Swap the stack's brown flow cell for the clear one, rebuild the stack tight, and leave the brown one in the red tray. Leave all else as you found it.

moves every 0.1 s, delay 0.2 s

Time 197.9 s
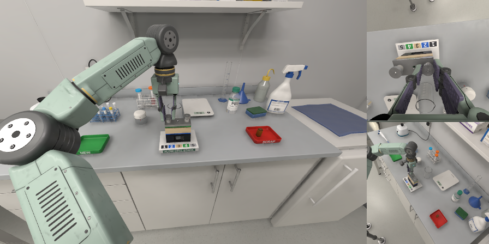C535 R485569359500600500401500510024e432547298

R499500500500502500500
hold
hold
R500500500500498500510
R500500500500493500509
R500500500500475500500
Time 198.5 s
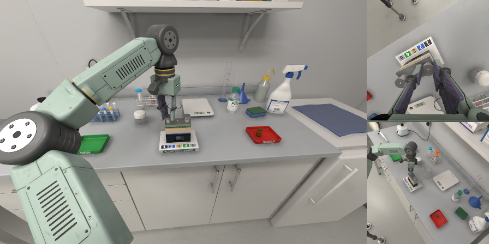C535 R485569359500600500408500539024e432547297

R500500500500456500500e501483489
R500500500500446500500
R500499500500444500500
R500500500500444500500
R500500500500444500500e502492495
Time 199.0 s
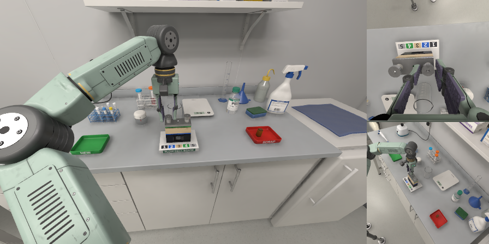C535 R485570359500600500401500487033e433541294

R500500500500444500500e500501500
R500500500500444500500e500501500
R499500500500443500500e499502501
R500499500500444500500e499500500
R500500500500445500500e500501501
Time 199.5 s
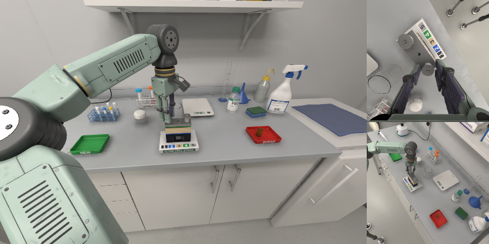C535 R485569359500600500469500405033e433537291

R500501500500444501500e501497499
R500500500500444500500e500499499
R500499500500443500500e500500500
R500500500500445500500e500500500
R500500500500444500500e500501501
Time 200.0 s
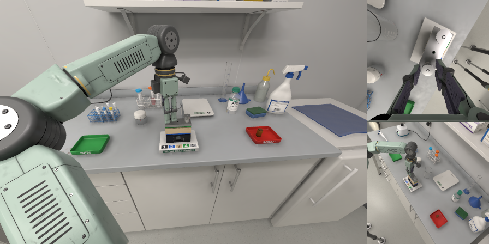C535 R485570359500600500556500417033e433537291

R500500500500443500500e500500500
R500500500500443500500e500502501
R500500500500444500500e500502502
R500500500500445500500e500499500
R500500500500444500500e500498499
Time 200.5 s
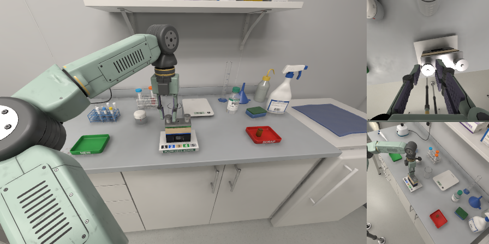C535 R485569359500600500600500504033e433537291

R500500500500445500500e501497498
R500500500500443500500e500502501
R500500500500448500500
R500500500500468500500e501496498
R500500500500488500500
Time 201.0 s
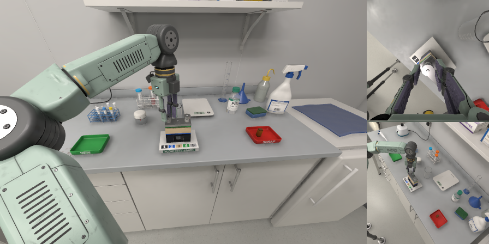C535 R485569359500600500549500587033e433537291

hold
hold
R500500500500502500482
R500500500500507500500
R500500500500526500500
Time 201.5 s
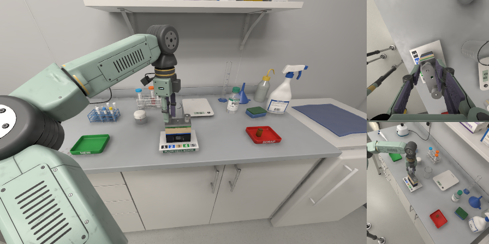C535 R485570359500600500523500597033e434536291

R500500500500545500500
R500500500500555500500
R500500500500557500500
R500500500500556500500
R500500500500556500500e500508506
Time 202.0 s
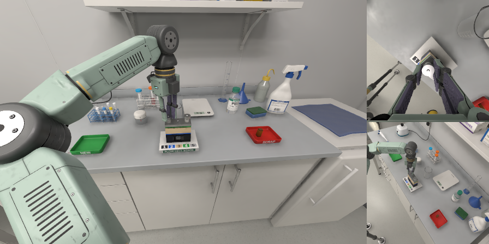C535 R485570359500600500577500563024e432543295

R500500500500557500500e500504503
R501500500500556500500e500499499
R501500500500557500500e500501501
R501499500500557500500e500499499
R500499500500558500500e500501501
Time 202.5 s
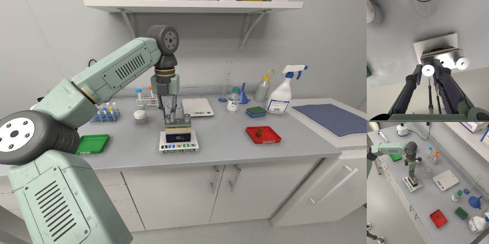C535 R485570359499600500595500468024e432546297

R500499499500557500500e500499499
R500499499500556500500e500501501
R500499499499556500500e500499499
R500499499499549500500
R500499499500542500500e500500500
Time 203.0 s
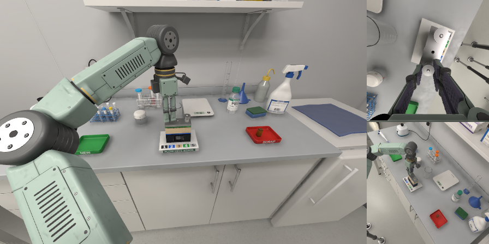C535 R485570359500600500531500405024e432546297

R500499499500535500500e501495498
R500499499500529500500
R500499499500523500500
R500499499500518500500
R500499499500511500500
